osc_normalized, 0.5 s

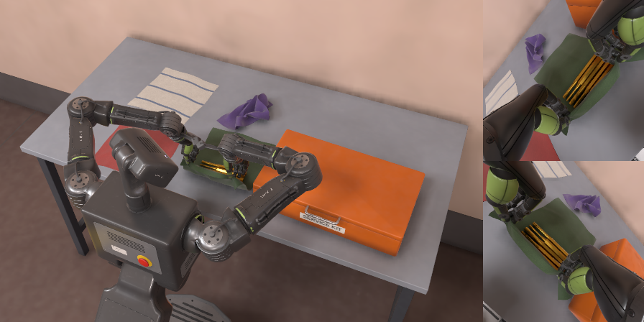R 435 -65 78, -24 -4 -97, 95 22 -24, 0, tips 16 48 121, 21 61 125, 4 60 124, -12 57 122, -28 59 109. L 443 102 78, -24 6 -97, -94 24 25, 0, tips 14 -38 124, 20 -50 125, 5 -50 126, -12 -47 122, -28 -49 110. Base. Camera -692 -670 1562, 60 30 -74, 42 -91 -2

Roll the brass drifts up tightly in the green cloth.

[0.000, 0.000, 0.000, 0.000, 0.000, 0.000, 1.00, 0.000, 0.000, 0.000, 0.000, 0.000, 0.000, 0.000, 0.000, 0.000, 0.000, 0.000, 0.000, 0.000, 0.000, 0.000, 0.000, 0.000, 0.000, 0.000, 0.000, 0.000, 1.00, 0.000, 0.000, 0.000, 0.000, 0.000, 0.000, 0.000, 0.000, 0.000, 0.000, 0.000, 0.000, 0.000, 0.000, 0.000, 0.000, 0.000, 0.000]
